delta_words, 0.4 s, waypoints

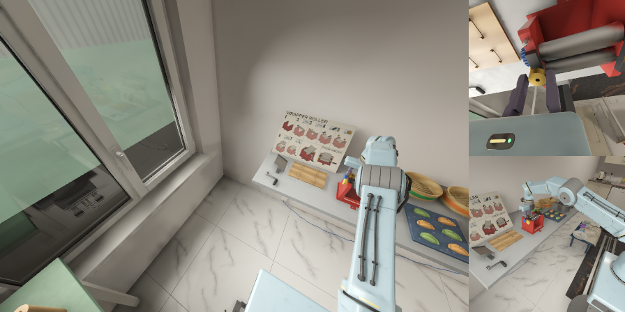R 611 603 512, 0 100 0, 84 0 -54, 30. Base. Camera 749, 0 67 74, 100 0 0

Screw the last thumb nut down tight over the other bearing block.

R right 3 up 1 away 11 ccw 45 open 11 B500500500
